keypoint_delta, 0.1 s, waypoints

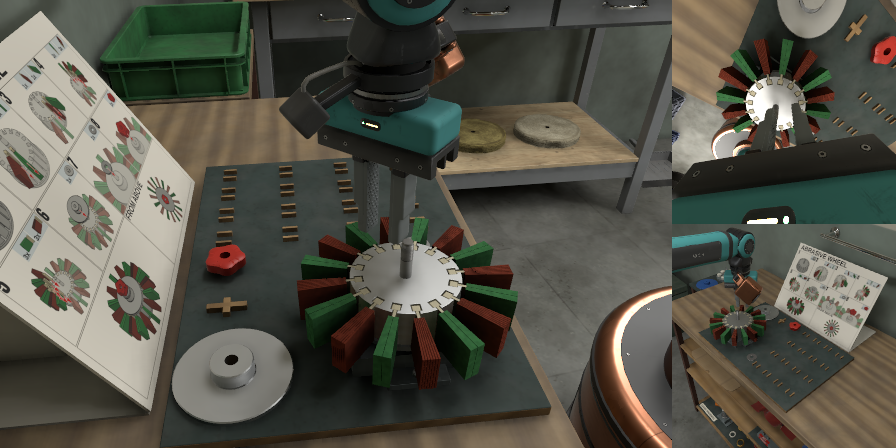R 39 294 426, 0 100 0, -80 0 60, 22. Camera 441, -1 57 82, 100 1 0

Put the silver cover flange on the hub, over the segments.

R433511470504501510492501488
